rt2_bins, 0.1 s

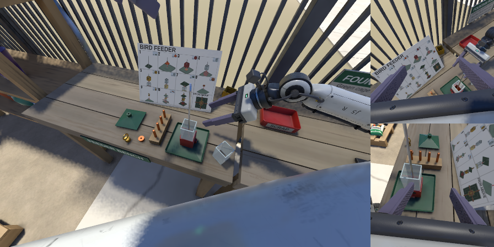R 442 -179 159, 39 61 -69, 85 -53 1, 88. L 504 14 482, 39 -68 -62, -87 -50 0, 128. Base. Head -12 54. Camera 142 -15 542, 58 -13 -81, -21 -98 0

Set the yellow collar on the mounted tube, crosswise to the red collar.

0 139 112 128 129 127 124 79 133 130 128 128 128 128 0 128 128 128 128 128
